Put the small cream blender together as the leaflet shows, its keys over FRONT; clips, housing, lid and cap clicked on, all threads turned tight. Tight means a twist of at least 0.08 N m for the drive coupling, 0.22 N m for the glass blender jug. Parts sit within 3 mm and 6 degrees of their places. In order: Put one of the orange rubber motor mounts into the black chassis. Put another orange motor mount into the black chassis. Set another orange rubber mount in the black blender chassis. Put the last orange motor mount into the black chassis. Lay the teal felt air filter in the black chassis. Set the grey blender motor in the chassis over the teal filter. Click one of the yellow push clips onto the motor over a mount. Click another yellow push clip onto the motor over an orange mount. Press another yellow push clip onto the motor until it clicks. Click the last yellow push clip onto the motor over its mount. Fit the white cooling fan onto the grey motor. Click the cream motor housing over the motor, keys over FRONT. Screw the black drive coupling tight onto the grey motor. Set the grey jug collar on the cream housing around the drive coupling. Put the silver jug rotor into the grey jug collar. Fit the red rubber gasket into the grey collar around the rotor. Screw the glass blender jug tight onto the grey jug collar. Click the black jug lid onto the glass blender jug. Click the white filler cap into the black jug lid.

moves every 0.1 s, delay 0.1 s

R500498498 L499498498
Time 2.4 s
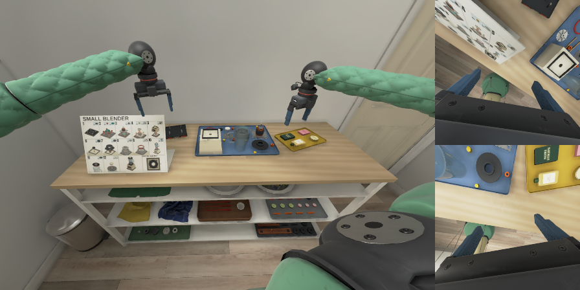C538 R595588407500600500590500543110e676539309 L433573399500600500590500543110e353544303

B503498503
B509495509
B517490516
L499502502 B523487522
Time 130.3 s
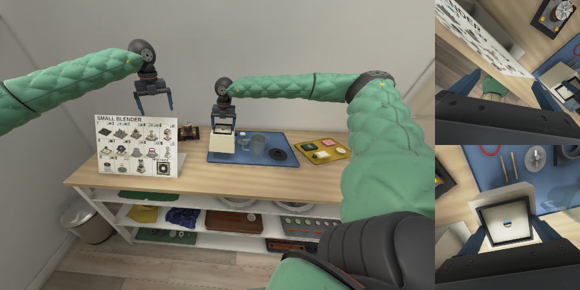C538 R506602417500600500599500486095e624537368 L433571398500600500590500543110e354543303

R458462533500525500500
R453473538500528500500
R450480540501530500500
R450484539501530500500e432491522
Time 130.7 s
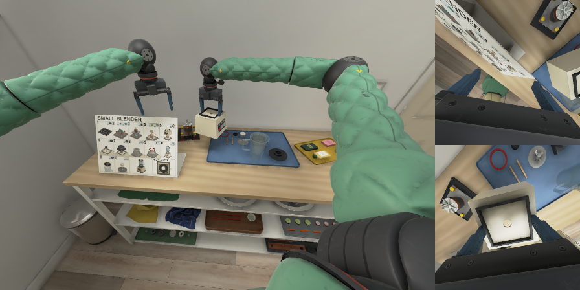C538 R488587433500600499587499450095e605529376 L433572398500600500590500543110e355543302

R450485540501531500500e429492519
R449485540501531500500e425496517
R449485540501531500500e422500514
R449487541501531500500e417503511
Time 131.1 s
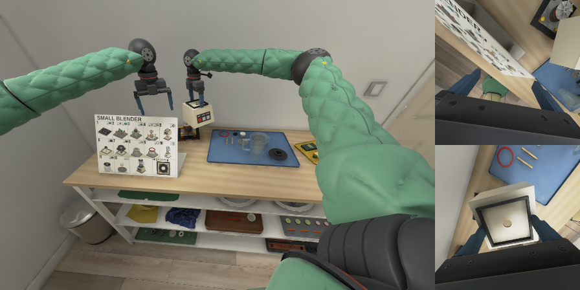C538 R467582450500600499556499417095e580524383 L434571398500600500590500543110e355543302

R452493539502529500500e418507507
R458502534502526500500
R474514520501516500500
R492522507501506500500
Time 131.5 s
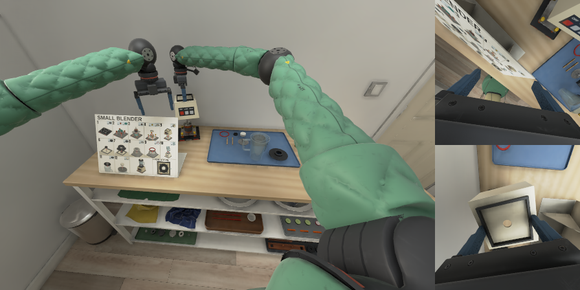C538 R448581465500600499519499402095e552523385 L434571398500600500590500543110e356543302

R502516500
R503505498
hold
hold
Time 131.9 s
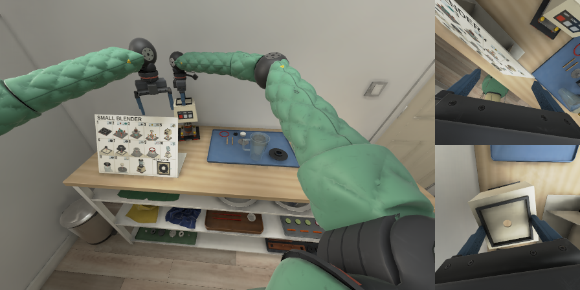C538 R448587466500600500517500402095e548527386 L434571398500600500590500543110e355542302

R498510499
R499523499500501500500
R500535499
R501539499
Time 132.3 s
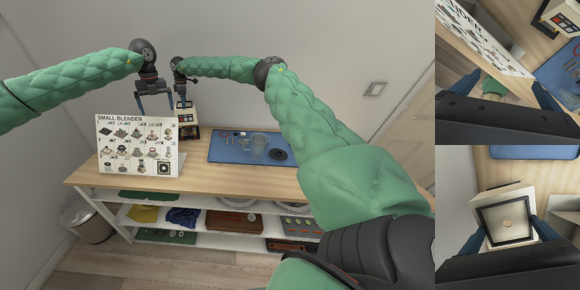C538 R447594466500600500517500401095e548530386 L434571398500600500590500543110e356543303

R501541498
R500536498
R499527498
R499516498e482516501
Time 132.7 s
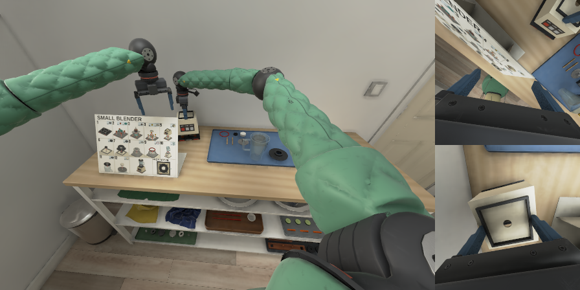C538 R448611466500600500517500401095e548538388 L434571398500600500590500543110e355542302

R500511498e482512501
R500510498
R500511498
R500511498
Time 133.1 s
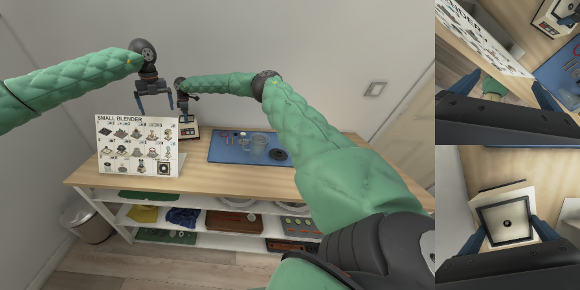C538 R448618466500600500517500401095e548541388 L434571398500600500590500543110e355543302

R500511498
R500514498
hold
hold
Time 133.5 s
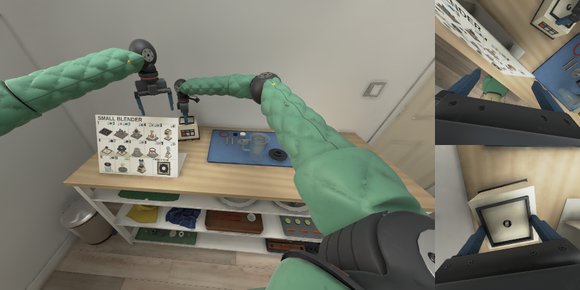C538 R447619467500600501517501401095e547542389 L434571398500600500590500543110e355543304

R500514499
hold
R500513498
R500505498
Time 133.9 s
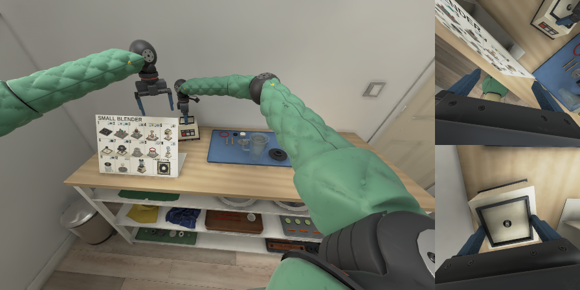C538 R447619468500600500517500401095e546543389 L434572399500600500590500543110e355543304

R499497498
R499496498
hold
hold
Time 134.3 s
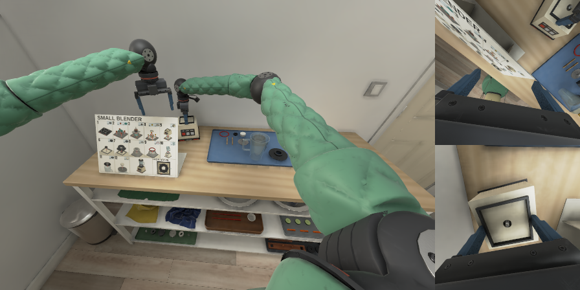C538 R447619467500600500517500401095e547542388 L434572398500600500590500543110e356543303

hold
hold
hold
R499493498
R499492498
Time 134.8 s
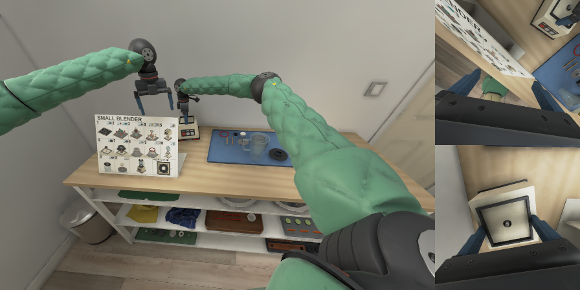C538 R448619466500600500517500401095e548542388 L434571398500600500590500543110e355543302

hold
hold
hold
R499490498
R499489498
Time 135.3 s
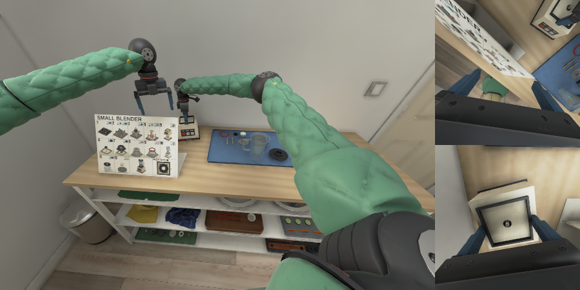C538 R448619466500600500517500401095e548542388 L434571397500600500590500543110e355542302

R500489498
hold
hold
hold
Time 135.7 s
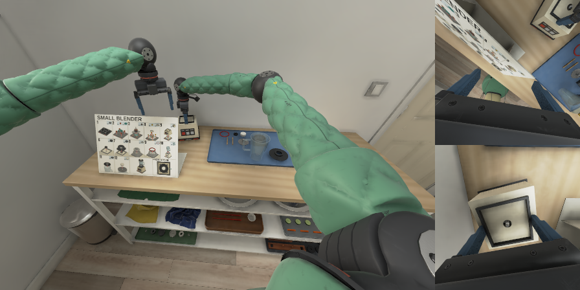C538 R448618466500600500517500401095e549541387 L434571397500600500590500543110e355542301

hold
R500495498
R500497498
R500499498
R500498498
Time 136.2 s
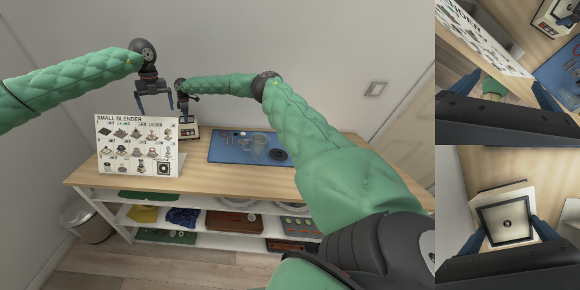C538 R448619466500600500517500401095e549541388 L434571397500600500590500543110e355542302

R500497498
hold
hold
R500498498500500500510
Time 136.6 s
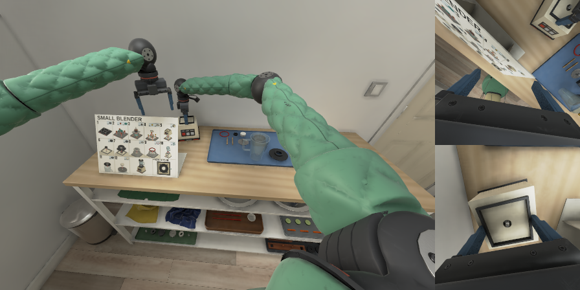C538 R448619466500600500517500401095e548542388 L434571397500600500590500543110e355543302

R500498498500500500509
hold
hold
R500494499
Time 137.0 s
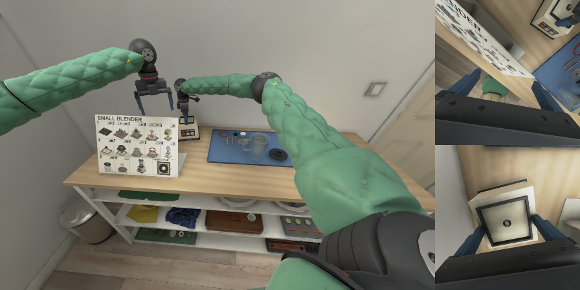C538 R448619466500600500517500401104e548542388 L434571398500600500590500543110e355543302

R501482499
R514477498500498500500
R536483497500496500500
R554492497500494500460
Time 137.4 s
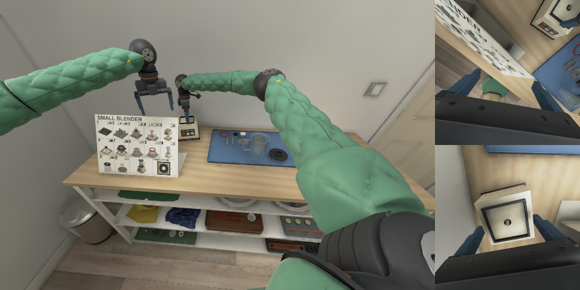C538 R452613466500600500518500402104e551539388 L434572398500600500590500543110e356543302

R563499497500493500460e543502498
R564503497500492500460
R564504497500492499465
R562505496500493499500
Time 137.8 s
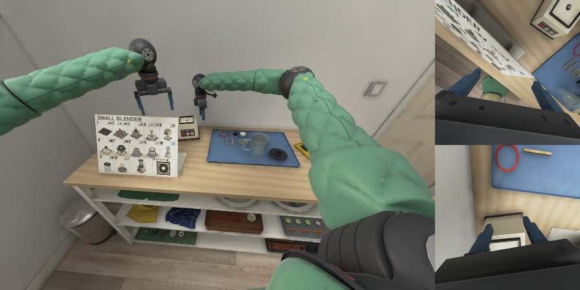C538 R478613466500600500529501404064e574537386 L434571398500600500590500543110e355543302

R562504497500493500500
R564504497499492500500
R564504497499492500500e536507489
R564507497500493500500
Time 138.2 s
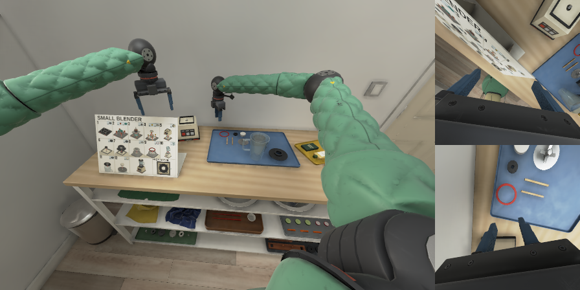C538 R504616465500600500539500408046e596539381 L434571398500600500590500543110e355543302

R561511497500493500500
R551523497500494499500
R537538498500496499500
R520544498500497499500
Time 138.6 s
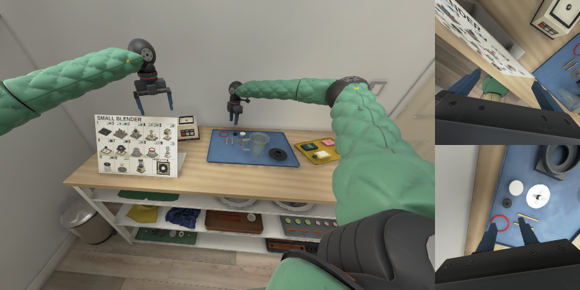C538 R528624465500600500548500412046e614543374 L433571398500600500590500543110e354543303

R507538498e490516506
R501523498500500500500
hold
hold
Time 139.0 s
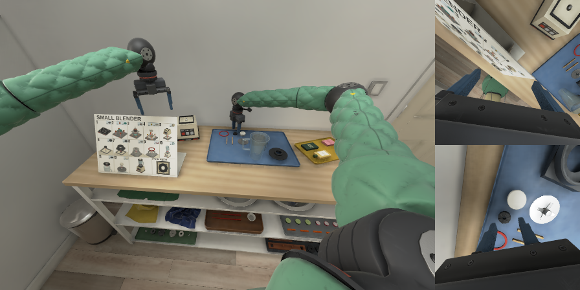C538 R531638465500600500549500413046e615547374 L433571398500600500590500543110e354543302

R500497498
hold
hold
hold
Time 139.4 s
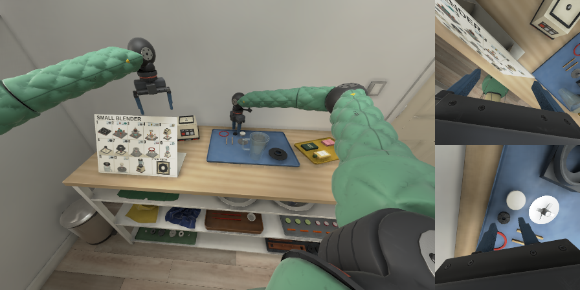C538 R531638465500600500549500413046e616548374 L433571398500600500590500543110e354542302

R499497500
hold
hold
hold
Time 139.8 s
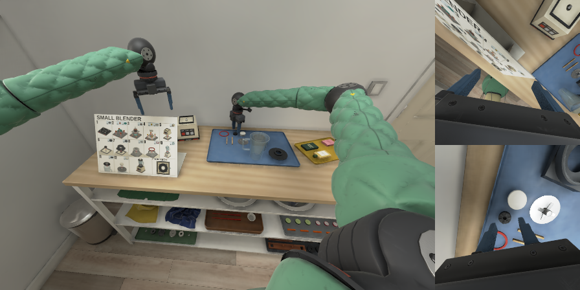C538 R531637465500600500549500413046e615548374 L433571398500600500590500543110e354543302

R499507502e485505508
R499517504e481507510
R498520503e481511510
R499518500
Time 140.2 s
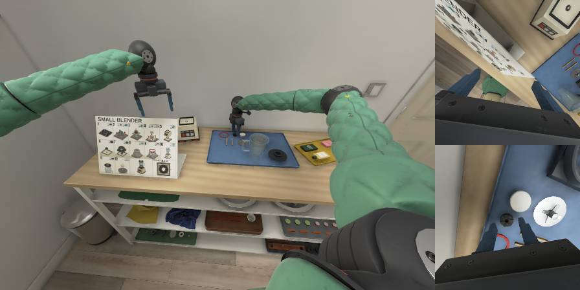C538 R531644467500600500549500413046e613550375 L433573398500600500590500543110e354543302

R500508499
hold
hold
hold
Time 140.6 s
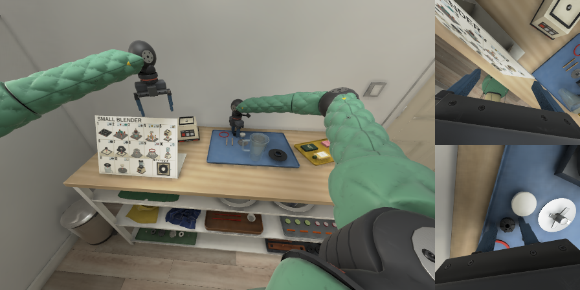C538 R531648466500600500549500413046e612552376 L433573398500600500590500543110e354544302

R500498499500500500482
hold
hold
hold
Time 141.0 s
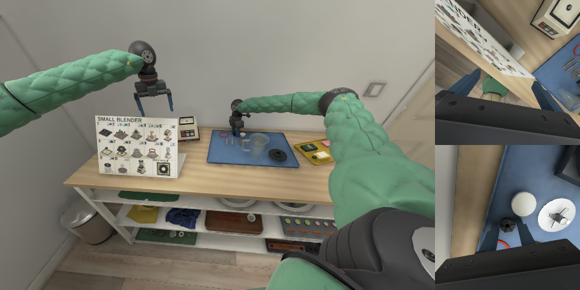C538 R531648467500600500549500413031e612552376 L433573398500600500590500543110e354544302

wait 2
R500498498500500500497
hold
R500497498
hold
R500498498
R500498498
hold
R500495499
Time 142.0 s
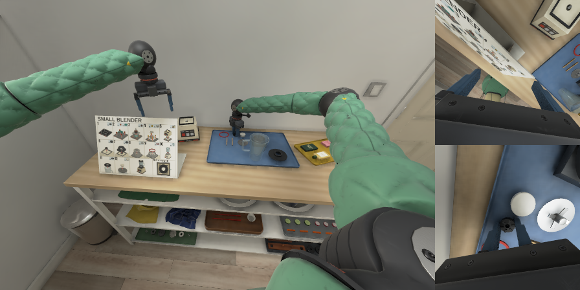C538 R531648466500600500549500413030e613552376 L433573398500600500590500543110e354544302

R500486498
R496474498501498500500
R482464499501489500500
R465460499500480500500
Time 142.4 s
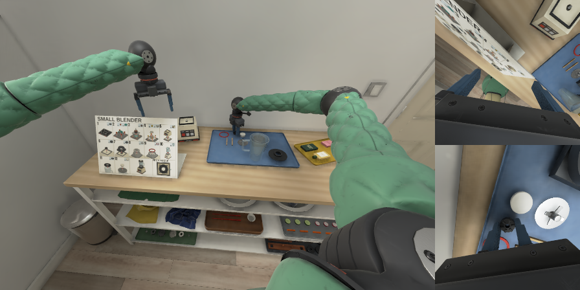C538 R531643466500600500550500413030e614550375 L433573398500600500590500543110e354544302

R451464498500472499500e460490517
R443471498500467499500e451493520
R438473499500464500500e447497520
R440474499500465500500e445498519
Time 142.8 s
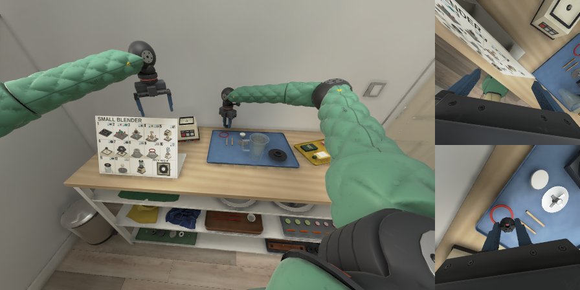C538 R512629466500600500579500439030e602545380 L433573398500600500590500543110e354544302

R440474499500464500500e443498517
R440473498500464500500e442500515
R441474498500465500500e440500513
R440474498500465500500
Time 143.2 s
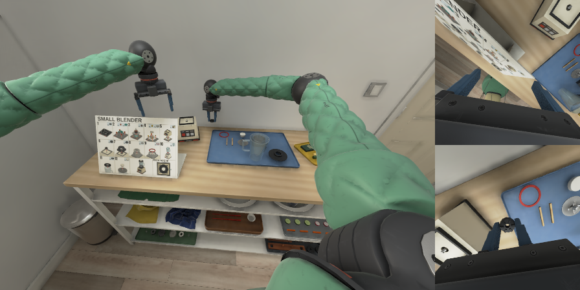C538 R487619466500600500599500486030e584542385 L434573398500600500590500543110e355543302

R441474499500465500500
R439475499500464500500
R443483498501466500500
R451493498501471501500
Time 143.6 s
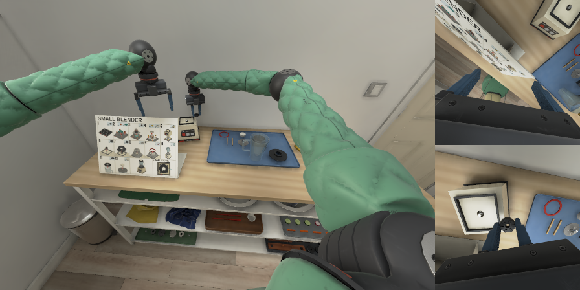C538 R462608466500600499592500538030e562539388 L434572398500600500590500543110e355543302

R470508498500482500500
R490518499
R500515499501499500500
hold
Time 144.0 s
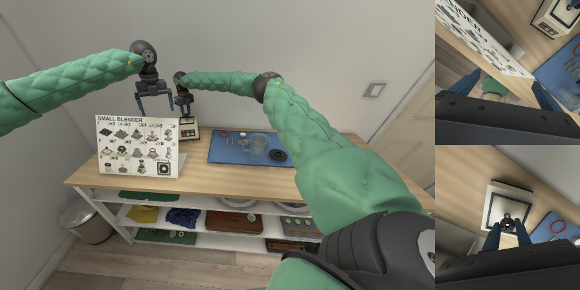C538 R448611466501600499578500562030e550542388 L434572398500600500590500543110e356543303

hold
hold
hold
hold
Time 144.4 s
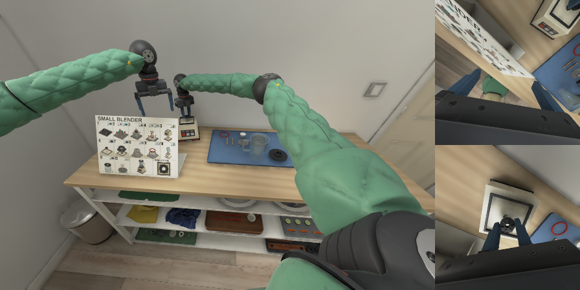C538 R448613466500600500578500562030e550543388 L434572398500600500590500543110e355543302

R500499499
hold
R500498499
hold
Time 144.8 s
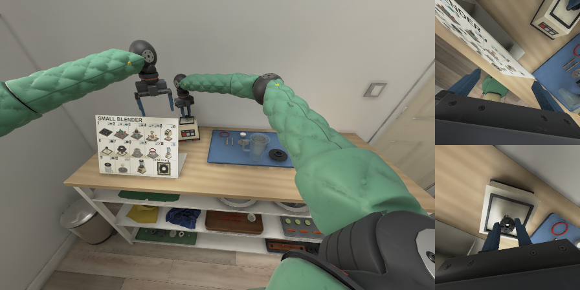C538 R448613466500600500578500562030e550543388 L434572398500600500590500543110e355543302

hold
R499503498
R499509498e483510500
R499513498
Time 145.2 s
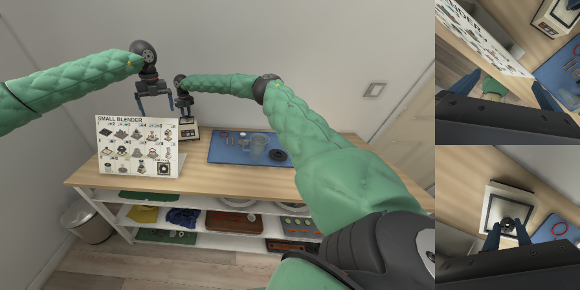C538 R448614466500600500578500562030e550544389 L434572398500600500590500543110e355543302

R499510498
R500507498
hold
hold
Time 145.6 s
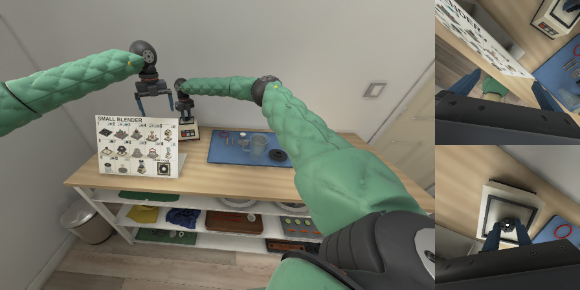C538 R448618466500600500578500562030e549545389 L434573398500600500590500543110e355543302

hold
R500499498500523500500
R500499498500546500500
R500499498500557500500
R500499498500557500500e484503499
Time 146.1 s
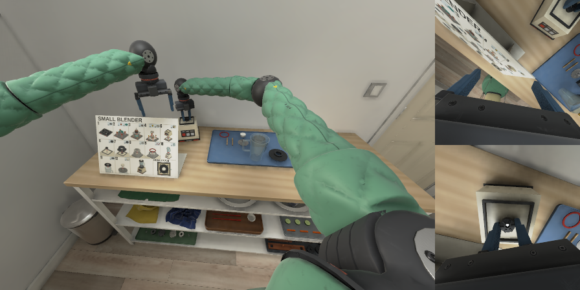C538 R448618466500600500594500534030e549545389 L434573398500600500590500543110e355543302

R500499498500557500500
R500499498500557500500
R500499498500557500500
R500499498500557500500
